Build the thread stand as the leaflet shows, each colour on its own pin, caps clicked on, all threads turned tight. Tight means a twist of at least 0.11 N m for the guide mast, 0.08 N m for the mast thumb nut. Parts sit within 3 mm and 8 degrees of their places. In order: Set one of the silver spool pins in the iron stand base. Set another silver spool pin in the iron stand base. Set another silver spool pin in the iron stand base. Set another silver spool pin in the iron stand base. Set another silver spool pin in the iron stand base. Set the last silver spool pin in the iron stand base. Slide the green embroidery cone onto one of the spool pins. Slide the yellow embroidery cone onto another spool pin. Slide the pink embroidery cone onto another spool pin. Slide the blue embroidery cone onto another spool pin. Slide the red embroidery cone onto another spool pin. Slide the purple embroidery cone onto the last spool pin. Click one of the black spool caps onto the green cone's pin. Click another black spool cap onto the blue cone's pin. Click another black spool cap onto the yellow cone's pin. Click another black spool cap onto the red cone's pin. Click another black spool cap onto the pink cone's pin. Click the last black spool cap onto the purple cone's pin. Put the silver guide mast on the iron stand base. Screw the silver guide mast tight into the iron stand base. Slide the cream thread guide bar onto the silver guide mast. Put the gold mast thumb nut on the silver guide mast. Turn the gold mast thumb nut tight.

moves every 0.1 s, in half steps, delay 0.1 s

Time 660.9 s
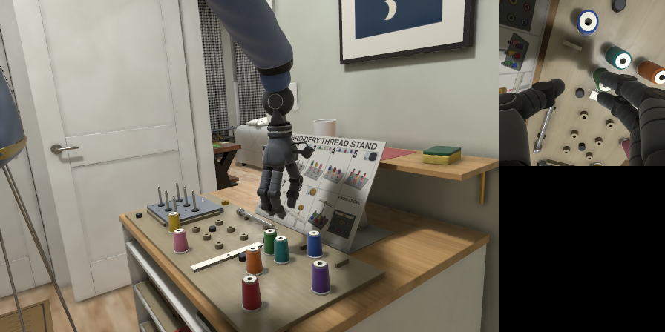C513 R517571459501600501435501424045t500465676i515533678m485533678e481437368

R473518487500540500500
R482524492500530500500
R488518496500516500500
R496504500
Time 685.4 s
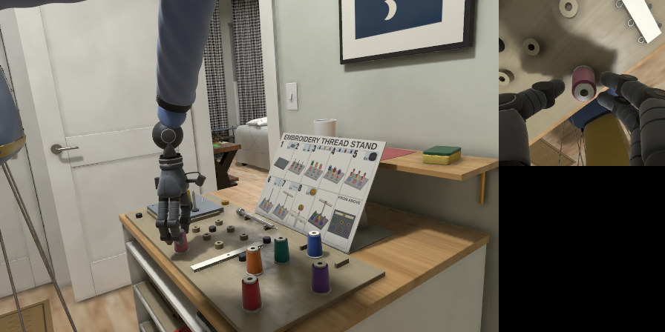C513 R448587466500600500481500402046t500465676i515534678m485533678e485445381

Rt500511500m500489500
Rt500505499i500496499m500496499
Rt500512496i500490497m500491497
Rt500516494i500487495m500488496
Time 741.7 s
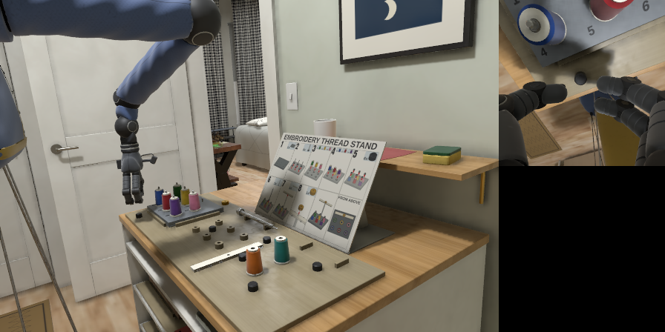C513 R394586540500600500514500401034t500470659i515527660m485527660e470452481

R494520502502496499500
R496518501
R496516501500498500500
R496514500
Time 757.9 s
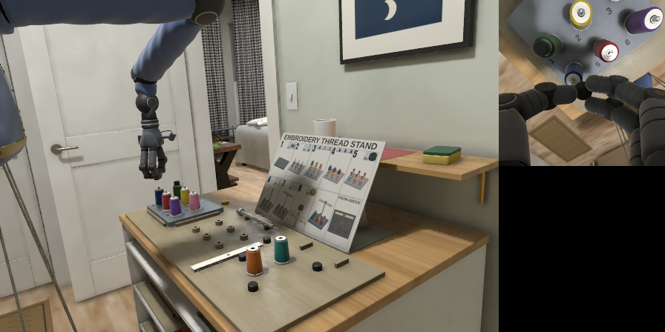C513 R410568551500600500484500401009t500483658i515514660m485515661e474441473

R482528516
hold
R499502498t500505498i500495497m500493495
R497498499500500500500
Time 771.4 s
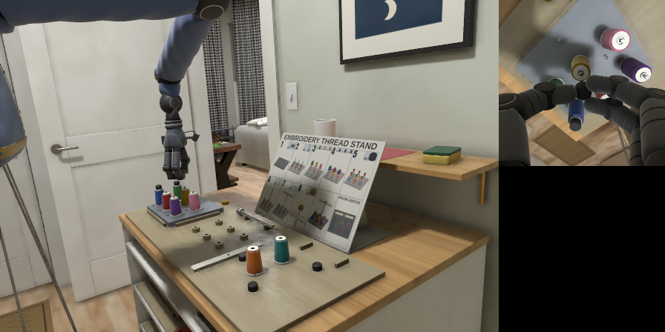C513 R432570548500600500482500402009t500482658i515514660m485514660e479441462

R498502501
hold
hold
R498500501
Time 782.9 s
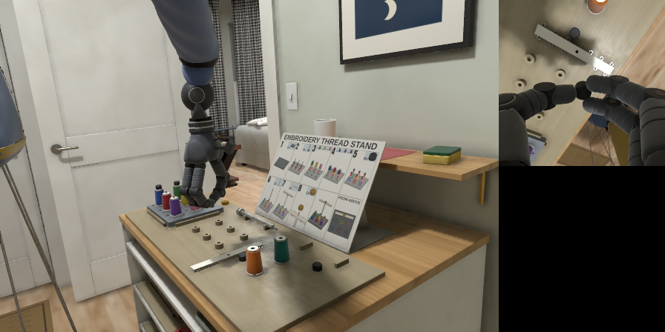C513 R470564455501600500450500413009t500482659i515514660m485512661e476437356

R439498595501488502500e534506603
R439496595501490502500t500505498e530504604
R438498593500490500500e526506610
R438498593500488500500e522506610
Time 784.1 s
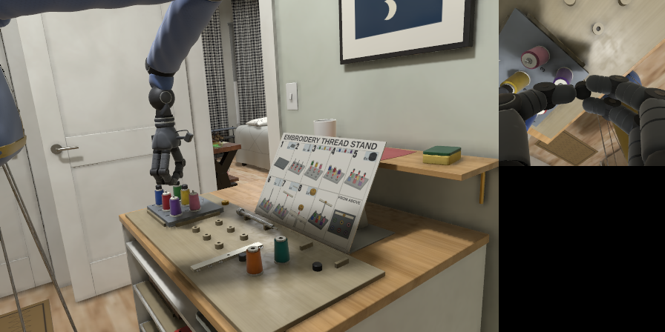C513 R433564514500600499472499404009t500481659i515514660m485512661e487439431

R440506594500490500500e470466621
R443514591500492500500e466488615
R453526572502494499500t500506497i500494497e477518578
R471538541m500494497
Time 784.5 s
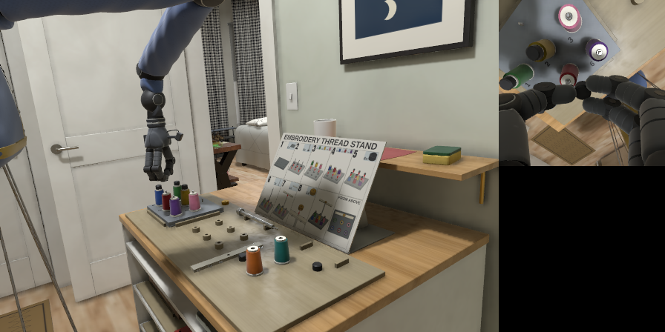C513 R421566533500600499479499402009t500481659i515514660m485512661e480436457

R487532516503498501500t500507497i500493497
R495518504
hold
Rt500504498i500495497m500496498
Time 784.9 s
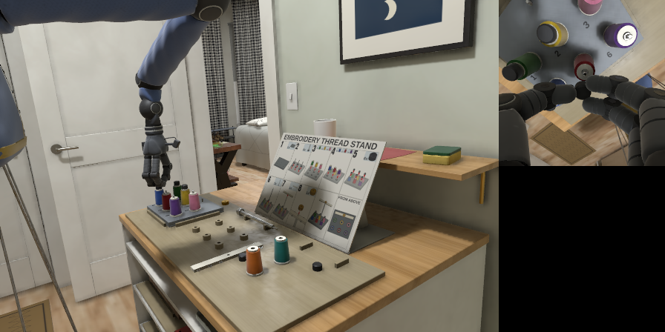C513 R417572539500600500480500402009t500482659i515514661m485512661e478441463

hold
R500498500
R506500498
R509502494497500499500
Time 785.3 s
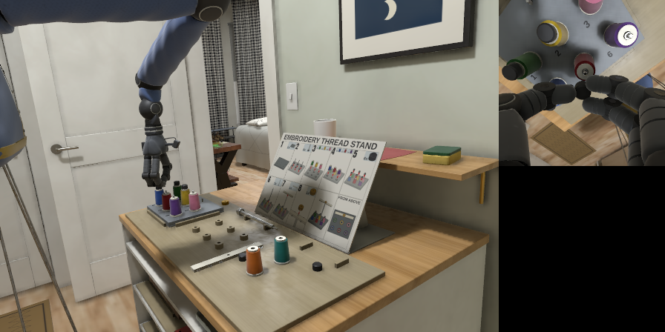C513 R417572539500600500480500402009t500481659i515514660m485512661e478441463

R507502495
R507500497
R508500499
R508502499497500499500
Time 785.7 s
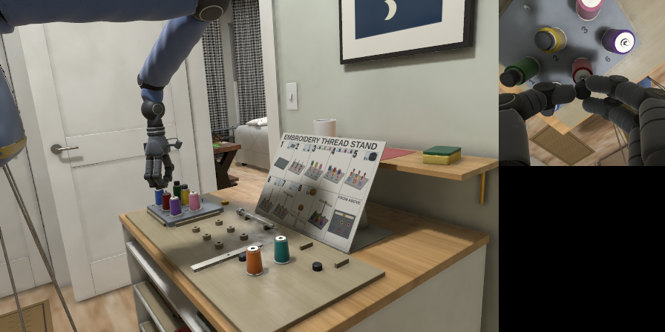C513 R419573538500600499480499402009t500481659i515514660m485512661e479441462

R504506499
R500508500
R498510501
R498510501
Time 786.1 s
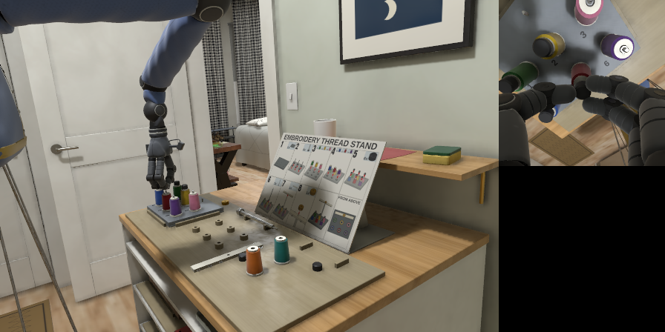C513 R421574538500600498480498402009t500481659i515514660m485512661e479442462

R496510501
R496508501
R498506501
hold
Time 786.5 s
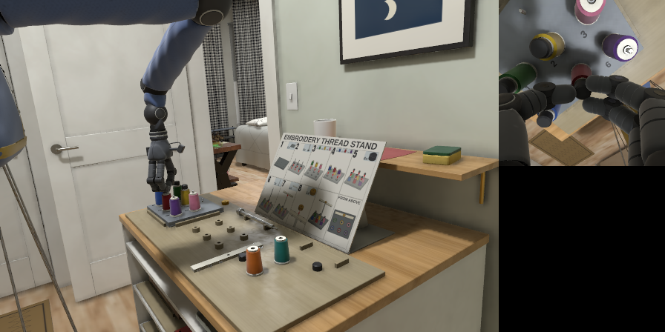C513 R421577538500600498480498402009t500481659i515514660m485512661e479444463

hold
hold
R496500500t500507497i500493496m500494497
R496502500t500510495i500490494m500492496
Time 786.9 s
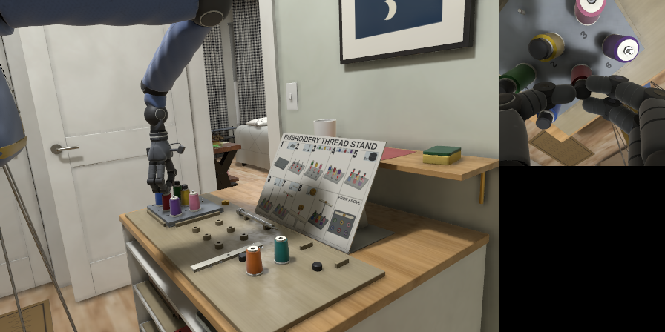C513 R421577538500600498480498402009t500481659i515514660m485512660e479444463

R498506501
R498510501t500512494i500489493m500490495
R498512501t500513494i500488493m500489495
R498512501t500514493i500487493m500488494
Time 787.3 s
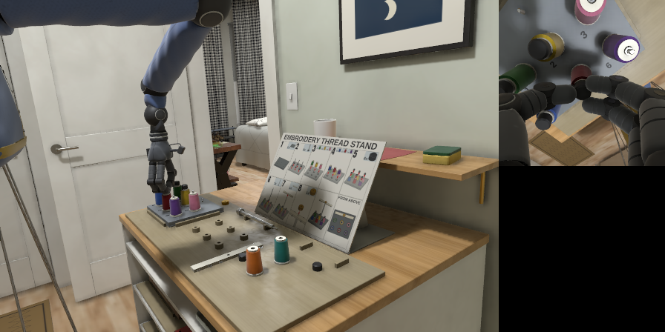C513 R421578538500600498480498402008t500482658i515514660m485511660e479444463

R498512501
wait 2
R497506499t500507497i500493497m500494498
R497500499t500500501i500499500m500499500
Rt500498500i500501500m500501500
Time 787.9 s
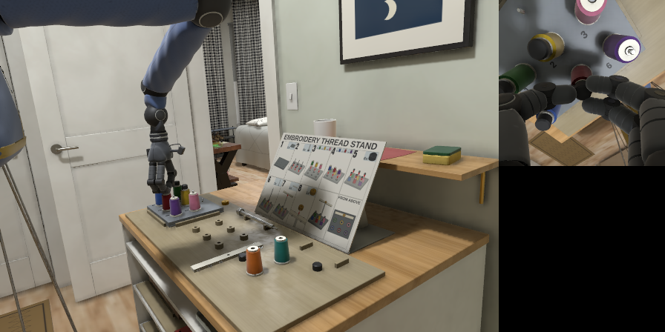C513 R421578538500600498481498402008t500482658i515514660m485511660e479445463

R498500501t500497500i500503500m500503500
Rt500496500i500504500m500504500
R496500501500500500500t500492502i500509500m500512500
Rt500489502i500514500m500515500
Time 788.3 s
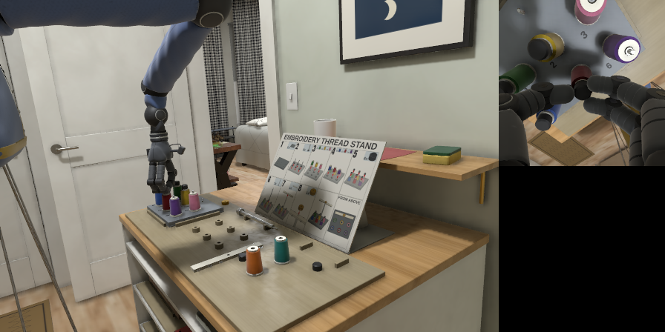C513 R421578538500600498480498402014t500479658i515516660m485514660e479445463

Rt500494500i500510500
Rm500506500
Ri500501500
hold
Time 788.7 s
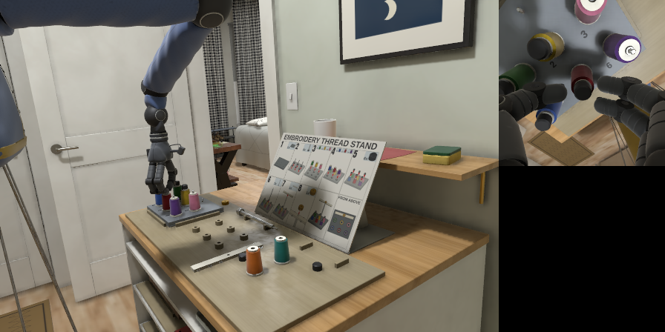C513 R421578538500600498481498402035t500471659i515528660m485528660e479445463

R499494498
R504476494
R512458487
R537458462e520462441
R561470437e527466410
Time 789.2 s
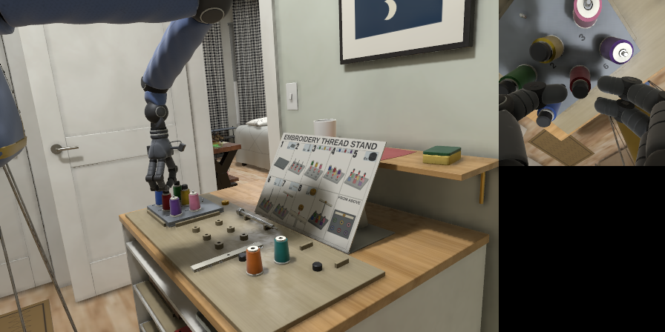C513 R422574536500600498480498402035t500471659i515528660m485528660e480442460

R577484422e528478392
R581494421e526490386
R581496421e522492386
R579496422500500500500e515488391
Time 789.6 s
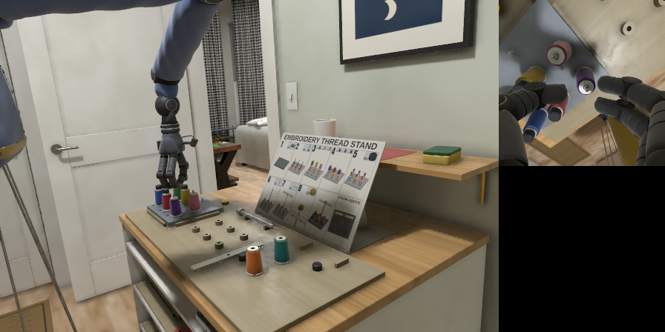C513 R437570522500600499481499402035t500471659i515528660m485528660e485436440

R579498422e511488390
R581498421e506492390
R581498421e502496392
R581496421e499492393
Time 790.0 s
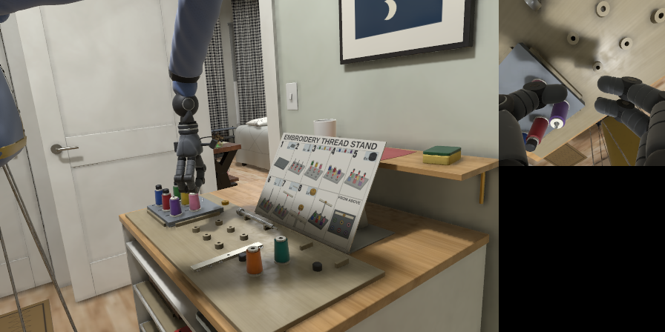C513 R455570505500600499481499402035t500471659i515528660m485528660e487434417

R581496421500500500500e493492402
R579498422e490496405
R581498421e489498406
R581500421e486500411
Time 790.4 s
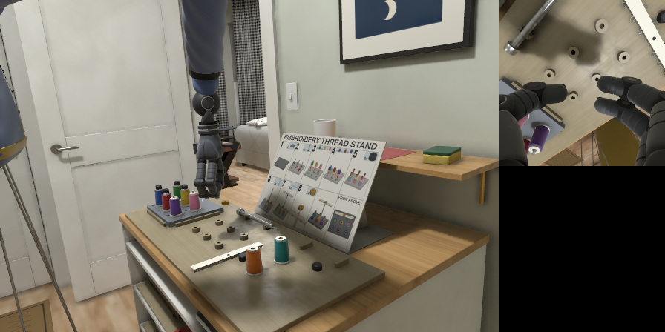C513 R472570488500600499481499402035t500471659i515528660m485528660e486432396

R581500421e484500416
R579502422e483502425
R581502423e483508423
R581506423e481532419
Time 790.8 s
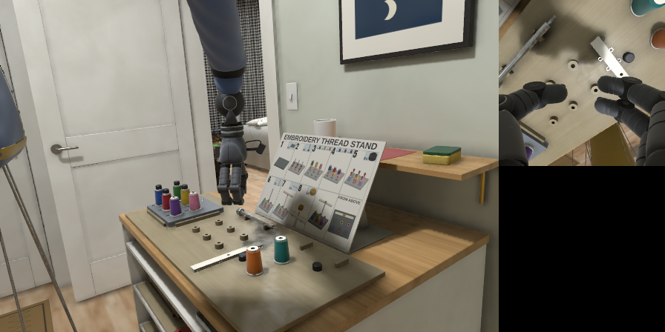C513 R490571471500600499481499402035t500471659i515528660m485528660e483432378

R578510420499500498500
R578512420
R579512424501500497500
R579518424
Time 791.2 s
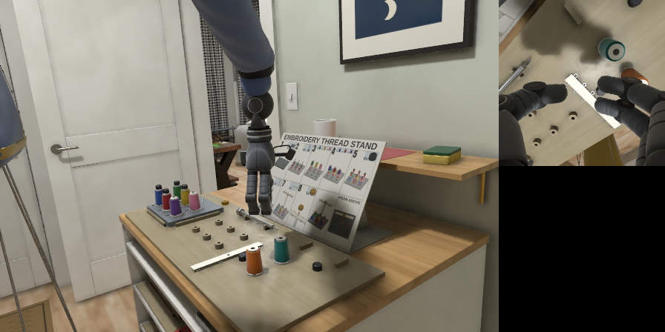C513 R507573455500600499481499402035t500471659i515528660m485528660e479436364

R577526422e489516472
R574534426e493518483
R569548434e497528488
R557558443e502538499
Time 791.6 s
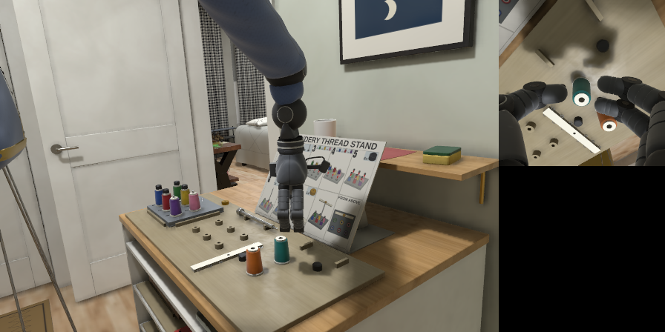C513 R524579439500600500481500402035t500471659i515528660m485528660e476439357

R535560465e506534510
R515554483
R501530497501500497500
hold
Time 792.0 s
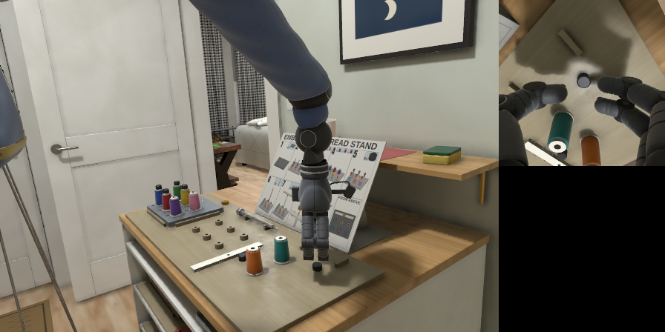C513 R533591430499600499481499402035t500471659i515528660m485528660e477445358

R496496501
hold
hold
hold
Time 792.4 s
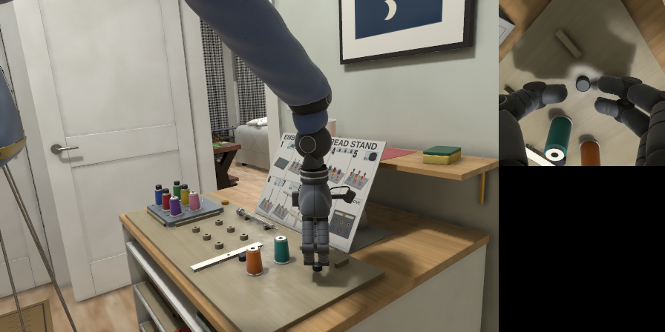C513 R533593430500600500481500402035t500471659i515528660m485528660e477446357

hold
R497496503
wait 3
R497510499
R497524497
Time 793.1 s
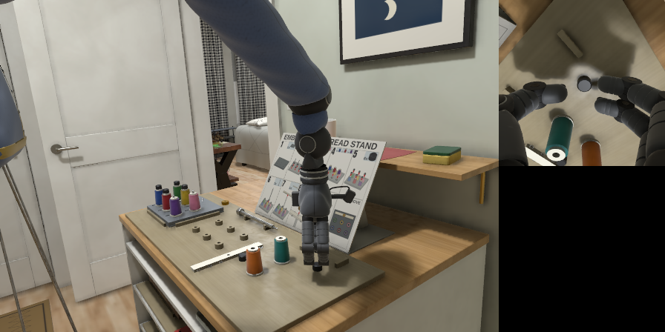C513 R533593430500600500481500402035t500471659i515528660m485528660e477446358

R497528497
R497520499
R497510499
hold
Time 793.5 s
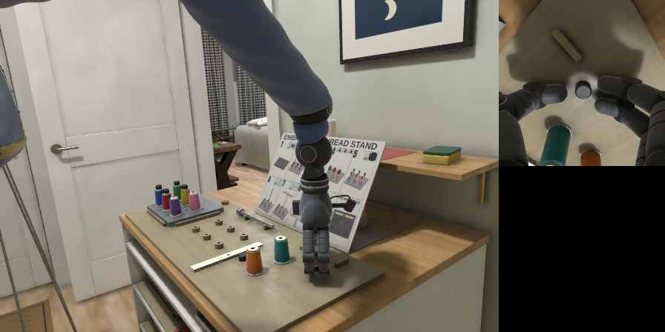C513 R533598430500600500481500402035t500471659i515528660m485528660e478449359

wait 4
R498496501
hold
hold
Rt500506500i500495500m500495500
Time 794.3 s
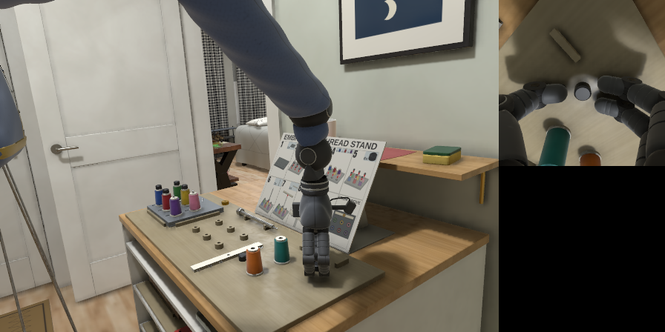C513 R533599429500600500481500402035t500471659i515528660m485528660e478449359

hold
Ri500495500m500495500
Rt500503500i500495500m500495500
Ri500495500m500495500
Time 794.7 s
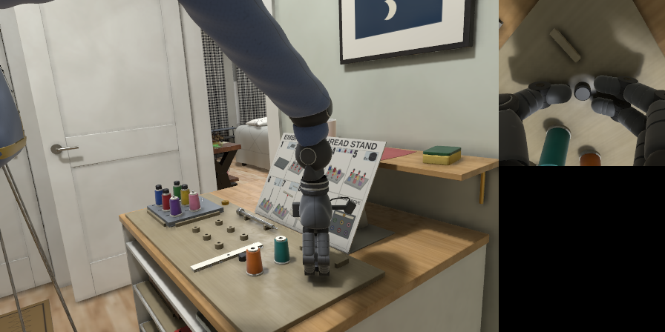C513 R533599429500600500481500402024t500476659i515523660m485523660e478449359

Rt500502500i500495500m500495500
Rt500503500i500495500m500495500
Rt500504500i500495500m500495500
Rt500504500i500495500m500495500
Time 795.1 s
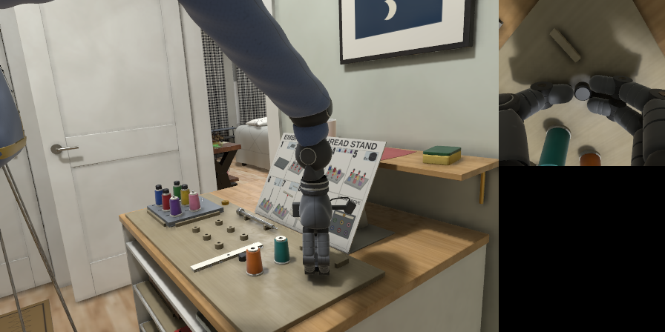C513 R533599429500600500481500402016t500479659i515517660m485517660e478449359

Rt500504500i500495500m500495500
Rt500499500i500495500m500500499
Rt500501499i500499500m500498499
Rt500504497i500498498m500496498
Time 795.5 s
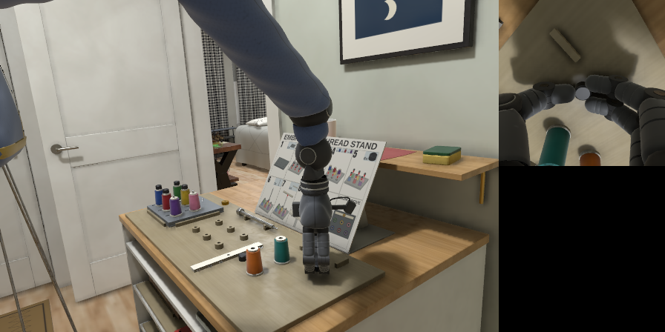C513 R533599429500600500481500402012t500480660i515513661m485515660e478449359

Rt500507496i500498497m500495498
R496484501t500505497i500498498m500496498
R496464501t500505498i500497499m500495498
R489440511
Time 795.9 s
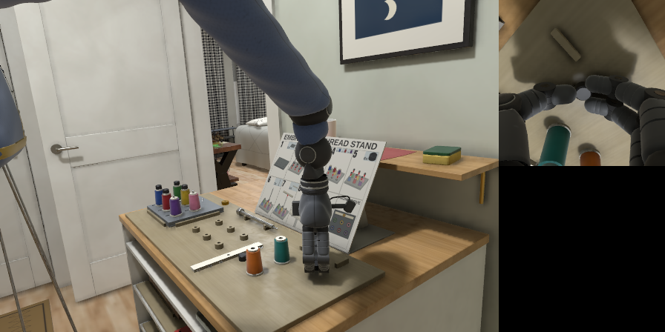C513 R533597429500600500481500402010t500482658i515513659m485515660e477449359

R474420527
R457416549i500496498m500495498e501462508
R443426563t500505498i500495498m500494498e507464517
R434442573t500506497i500495497m500494497
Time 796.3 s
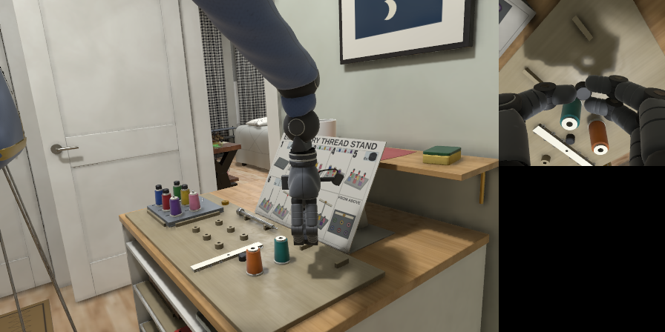C513 R527583436501600500481501402009t500482658i515513660m485514660e476442356

R430450584
R423466584t500507497i500494497m500493496
R424468586e517490549
R423474584499500503500e519490553
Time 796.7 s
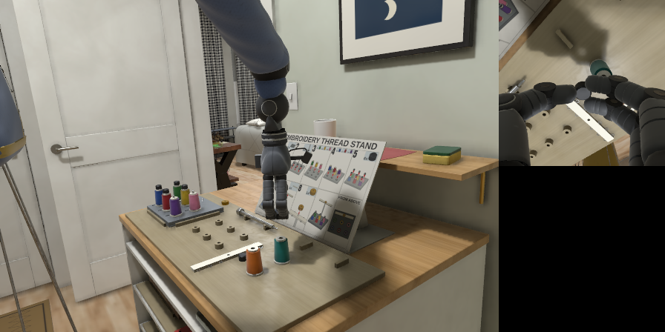C513 R512574453501600500481500402009t500482658i515513660m485514660e478437361

R422476587e520494561
R422480587e519498559
R422484587e519500564
R422486587e518502568
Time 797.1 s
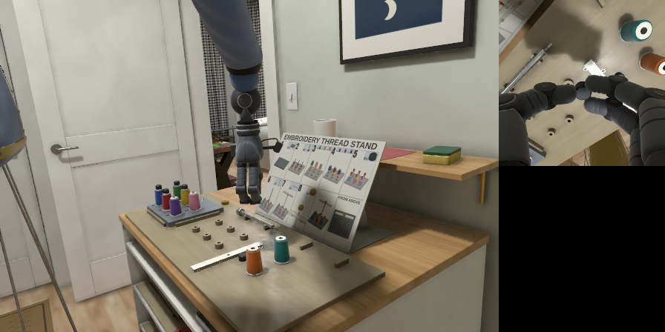C513 R497569470500600500481500402009t500482658i515513660m485514660e482435373

R420486587e517502575
R420488587e516504578
R422492587e513506583
R423492588
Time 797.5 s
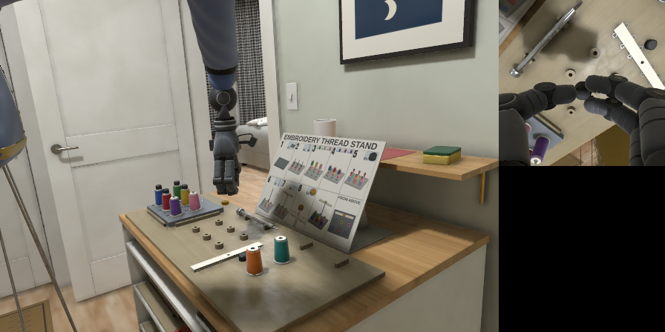C513 R481567489500600500481500402009t500482658i515513660m485514660e486435390

R422494587
R422494587
R422494587e501508601
R420496587e498508600
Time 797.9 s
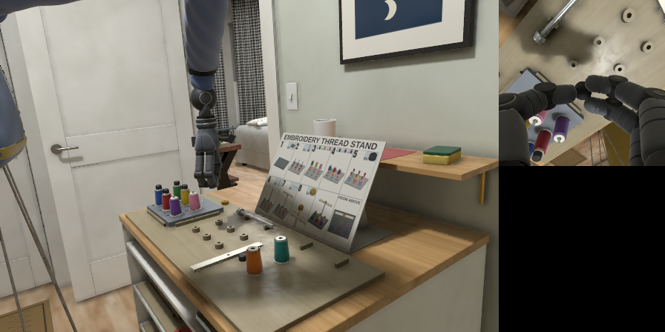C513 R465567507500600500481500402009t500482658i515513660m485514660e488436409

R421496589e494508604
R422500585
R425502583
R438518567
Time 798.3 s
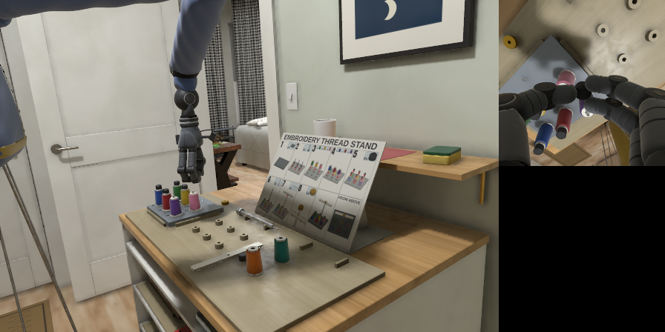C513 R449567525500600500481500402009t500482658i515513660m485514660e487437431

R460530546
R478528521
R491514506
hold
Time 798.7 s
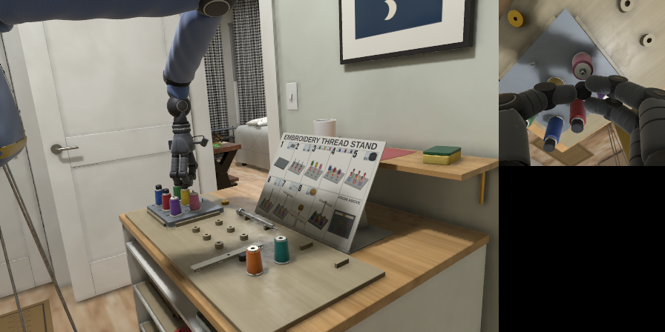C513 R442572533500600500481500402009t500482658i515513660m485514660e484443444

hold
hold
R499498503497500499500t500506498
R504500500494500500500
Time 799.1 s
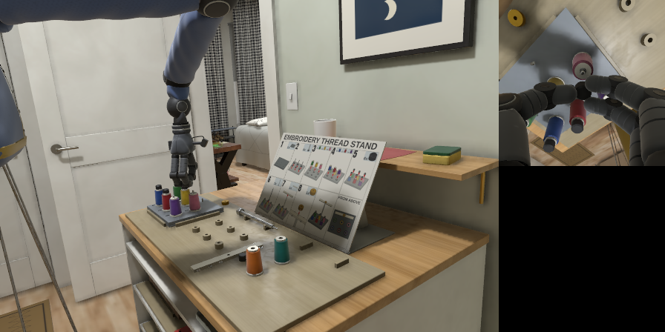C513 R442572533500600500481500402009t500482658i515513660m485514660e484443444

R509502501492500501500
R509502501492500501500
R509502501491500499500e495488521
R508502499491500499500e491486527
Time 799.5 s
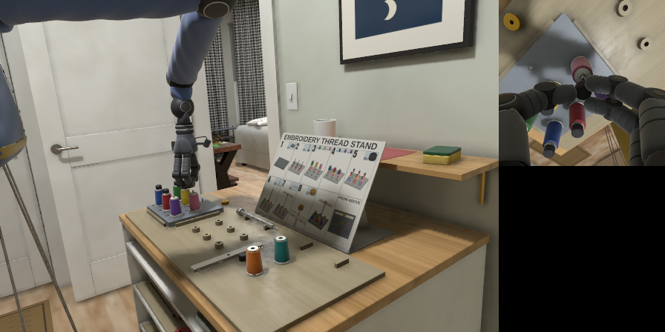C513 R444573533499600495481494402009t500482659i515513660m485514660e484443447

R508500499489500500500e494486524
R506502500492500501500e494488522
R504504500e495488515
R500510500e498496507
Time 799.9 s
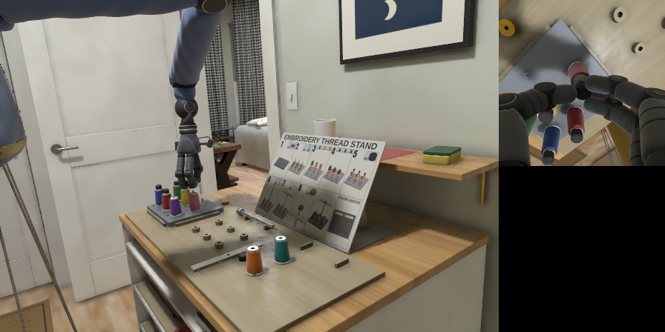C513 R446574532498599489481489403009t500482659i515513660m485514660e482439452

R498508501e497500508
R498508501e497502508
R496512500e498510505
R498506501e499508503
